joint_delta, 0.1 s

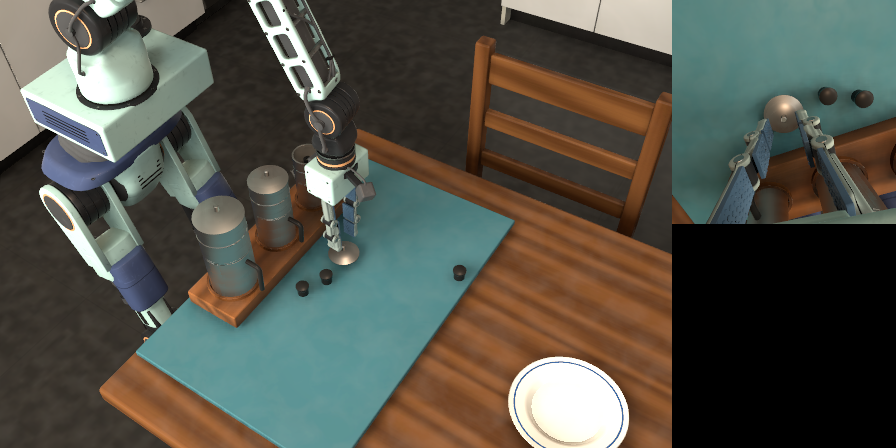R joints -8 43 -1 113 1 24 12, 467 58 80, 0 0 -100, -9 -100 0, 32. Torso joints 410. Base. Camera 1032 -655 1090, -43 53 -74, 82 57 -7

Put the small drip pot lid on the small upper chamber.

R500501500501500496500500
